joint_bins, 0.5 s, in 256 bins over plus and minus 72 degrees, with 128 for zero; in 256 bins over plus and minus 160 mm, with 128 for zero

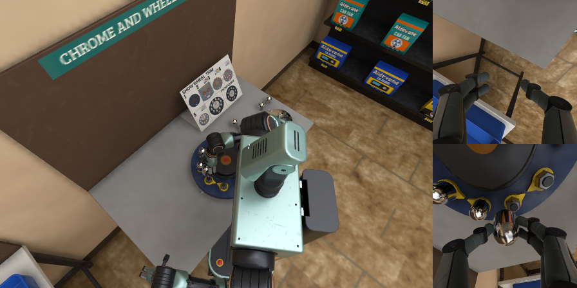R joints -37 33 140 28 -84 -100, 270 -259 149, 19 14 -97, -57 82 1, 36, tips 0 -27 145, 12 26 146, -12 27 146. L joints -12 5 127 4 -94 -12, 413 250 161, 35 0 -94, -91 25 -33, 52, tips 0 35 146, 12 -34 146, -12 -34 146. Torso joints 847. Base. Camera 161 240 1292, 6 -50 -87, -99 -12 0

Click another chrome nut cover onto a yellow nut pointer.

124 111 123 119 131 106 43 128 126 129 128 130 129 128 130 128 128 128 128 128 128 128 107 128 128 128 128 128 128 128 128 128 128 128 128 128
